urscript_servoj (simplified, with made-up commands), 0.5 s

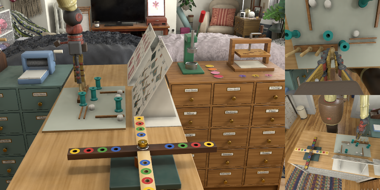R joints -47 38 39 80 1 21 46, 417 423 119, 1 1 -100, 2 -100 -1, 9. Torso joints 429. Base. Camera 659 -956 574, 3 93 -37, 100 -4 -1
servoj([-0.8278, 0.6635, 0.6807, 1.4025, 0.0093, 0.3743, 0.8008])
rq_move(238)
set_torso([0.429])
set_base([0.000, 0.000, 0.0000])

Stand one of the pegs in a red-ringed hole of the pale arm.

servoj([-0.7413, 0.4888, 0.6719, 1.5315, 0.0007, 0.4397, 0.7224])
rq_move(255)
set_base([0.000, 0.000, 0.0001])
